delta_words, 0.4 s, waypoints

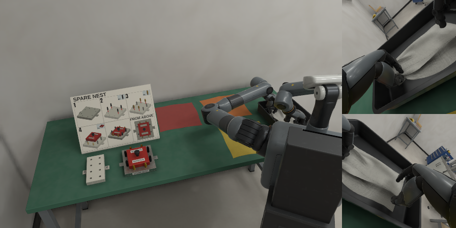R 601 915 1136, 1 100 1, 97 -1 22, 28, tips 17 16 123, 26 77 125, 6 44 75, -13 40 67. L 550 939 1315, 0 100 0, -97 0 -23, 0, tips 17 -37 122, 24 -55 123, 6 -44 65, -13 -42 58. Base. Camera 1778, -3 58 82, 100 6 0

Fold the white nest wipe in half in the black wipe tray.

R left 11 down 6 near 2 tipright 1 open 1t500499500i501500500m500500500r500500500 L down 1t501497499i500502499m500500500r500500500 B500500500
